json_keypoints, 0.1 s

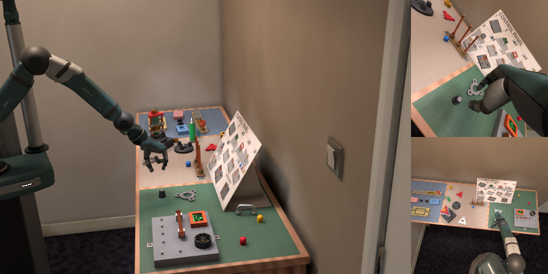R 166 576 127, 7 -3 -100, 10 99 -2, 18, tips 15 24 124, 15 70 125, 6 44 74. Base. Camera 1678 63 867, -84 40 -36, 45 89 -4
{"arm": {"points": [157.2, 578.9, 246.4, 163.8, 556.7, 127.2, 167.7, 594.3, 126.4], "thumb": [15.1, 24.0, 124.3], "index": [15.5, 70.0, 125.1], "middle": [6.5, 43.5, 74.4]}, "base": [0.0, 0.0, 0.000]}

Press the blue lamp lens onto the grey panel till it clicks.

{"arm": {"points": [158.3, 578.8, 246.2, 164.8, 556.5, 127.0, 168.8, 594.4, 126.2], "thumb": [15.4, 24.4, 124.3], "index": [15.4, 70.1, 125.1], "middle": [6.4, 43.5, 74.5]}, "base": [-36.1, -0.3, 0.021]}
